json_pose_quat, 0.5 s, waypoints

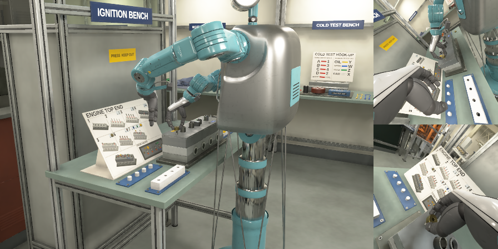R 322 137 174, -1 1 -100, 94 34 0, 18, tips 16 27 124, 24 59 125, 6 61 126. L 273 397 264, 0 0 -100, -50 86 0, 41, tips 15 -19 125, 24 -75 125, 6 -75 125. Base. Camera -441 1443 572, 46 -85 -25, -88 -48 0
{"right": {"position": [0.322, 0.137, 0.174], "rotation": [0.006, -0.574, -0.819, -0.003], "gripper": 0.018, "thumb": [0.016, 0.027, 0.124], "index": [0.024, 0.059, 0.125], "middle": [0.006, 0.061, 0.126]}, "left": {"position": [0.273, 0.397, 0.264], "rotation": [0.001, -0.260, 0.966, -0.002], "gripper": 0.041, "thumb": [0.015, -0.019, 0.125], "index": [0.024, -0.075, 0.125], "middle": [0.006, -0.075, 0.125]}, "base": [0.000, 0.000, 0.000]}

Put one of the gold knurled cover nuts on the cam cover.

{"right": {"position": [0.321, 0.138, 0.167], "rotation": [0.006, -0.574, -0.819, -0.004], "gripper": 0.003, "thumb": [0.017, 0.039, 0.121], "index": [0.023, 0.054, 0.124], "middle": [0.006, 0.055, 0.123]}, "left": {"position": [0.273, 0.398, 0.264], "gripper": 0.042, "thumb": [0.015, -0.018, 0.125]}}
